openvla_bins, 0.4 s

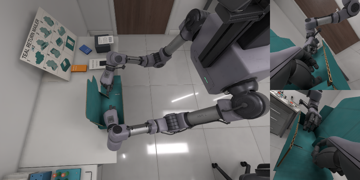R -179 -7 944, -12 65 75, -27 71 -65, 0, tips 33 78 94, 26 109 122, 5 41 64, -11 37 59, -27 36 54. L -134 145 856, -14 -2 99, 20 98 5, 22, tips 17 -33 123, 22 -69 126, 5 -70 125, -11 -40 66, -27 -38 60. Base. Camera 1667, 3 -40 -91

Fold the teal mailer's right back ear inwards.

120 145 122 130 132 137 0 128 128 128 128 128 128 128 128 128 128 128 128 128 128 128 128 128 128 128 128 128 159 127 132 127 128 128 128 128 128 128 128 128 128 128 128 128 128 128 128
